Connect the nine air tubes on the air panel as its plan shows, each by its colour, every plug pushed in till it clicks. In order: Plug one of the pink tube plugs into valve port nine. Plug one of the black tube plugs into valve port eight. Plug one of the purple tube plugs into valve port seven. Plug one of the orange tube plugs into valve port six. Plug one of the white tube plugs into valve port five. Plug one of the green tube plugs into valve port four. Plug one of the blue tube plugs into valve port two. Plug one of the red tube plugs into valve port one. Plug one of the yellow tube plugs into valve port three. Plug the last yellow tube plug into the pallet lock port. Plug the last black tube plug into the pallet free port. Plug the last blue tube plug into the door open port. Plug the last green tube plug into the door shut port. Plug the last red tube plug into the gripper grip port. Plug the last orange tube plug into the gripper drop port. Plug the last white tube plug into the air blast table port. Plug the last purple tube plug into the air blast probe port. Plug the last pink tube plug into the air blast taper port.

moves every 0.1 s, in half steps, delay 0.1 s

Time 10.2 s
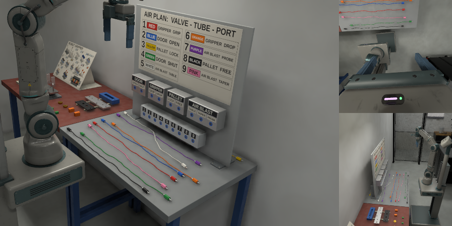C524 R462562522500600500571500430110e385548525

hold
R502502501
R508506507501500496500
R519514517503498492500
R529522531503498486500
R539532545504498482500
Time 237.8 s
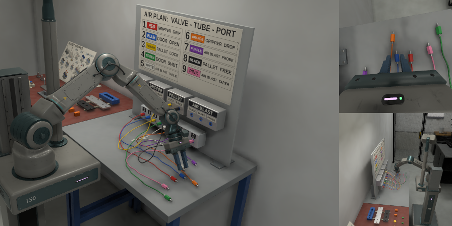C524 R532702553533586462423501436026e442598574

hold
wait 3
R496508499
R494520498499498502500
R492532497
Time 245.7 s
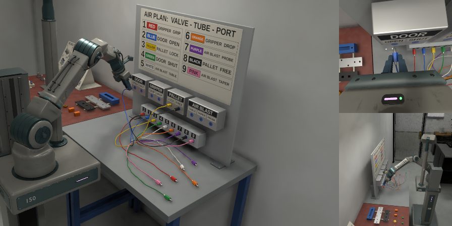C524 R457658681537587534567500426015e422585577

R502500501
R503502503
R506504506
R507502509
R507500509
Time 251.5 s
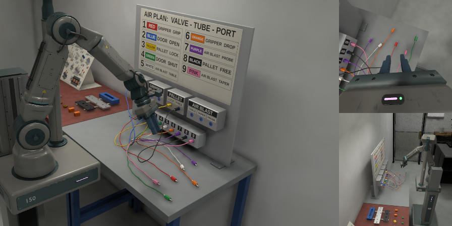C524 R501660552546587481460501408027e415553527

R534558404500532500500
R532568407500532500500
R529578417500530500500
R526586426500526500500
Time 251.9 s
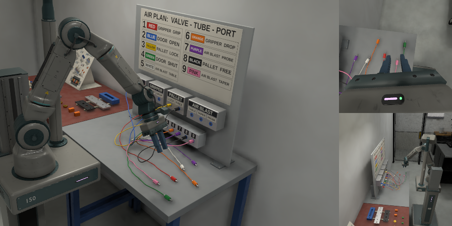C524 R508671532540587471441500420027e425558528

R521592440500520500500
R518592447501514498500
R514582458499508497500
R511568468
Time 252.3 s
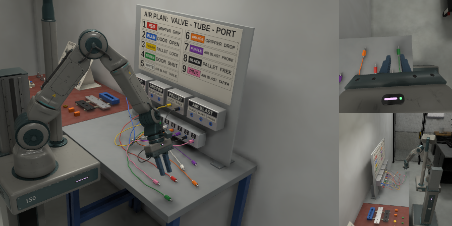C524 R513689518535587465429500430027e439567534

R508548477500500500500
R506534483
R503516491
R501506498500500500500
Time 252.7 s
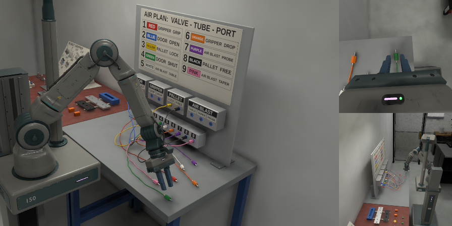C524 R515700513535587464428500431027e447574539

hold
hold
hold
R499510502
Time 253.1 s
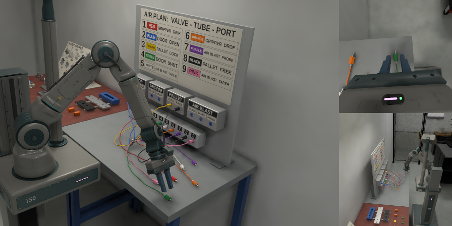C524 R515701512535587464428500431027e447575539

R499520502
R499532502
R500536500500502500500
R500534500
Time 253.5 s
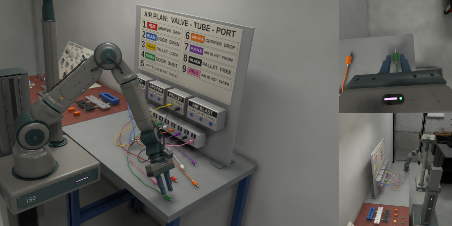C524 R515706513535587464428500431027e449578542

R500524500
R500516500
R500508500
R500506500
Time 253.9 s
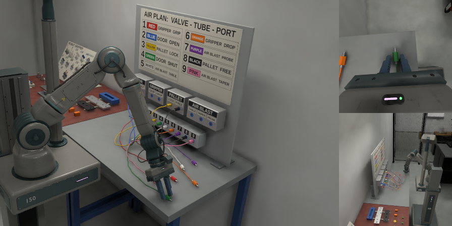C524 R515710513534587464427500431027e451583546

R498506499
hold
hold
hold
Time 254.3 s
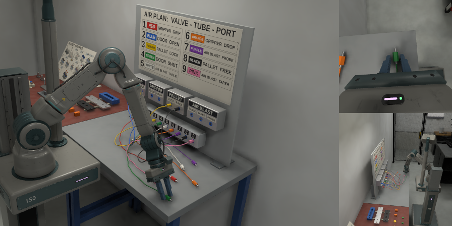C524 R515711513535587464427500431026e451584548

R498502499500500500474
hold
R502502501
hold
hold
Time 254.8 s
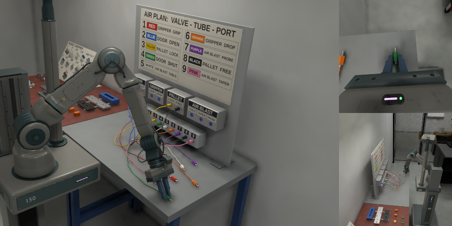C524 R515711513535586464427500431015e451584548

hold
R497484503
R494464506
R488436511e468442453
